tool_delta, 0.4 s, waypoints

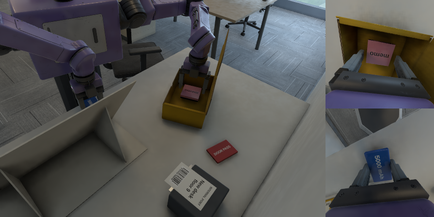R -234 556 569, 0 100 0, 83 0 56, 57. L 151 542 689, 0 100 0, 95 0 -31, 88. Base. Camera 596, 4 70 71, 100 -5 0

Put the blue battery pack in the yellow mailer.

R501500427500501510490 L466464433500500491500 B500500500
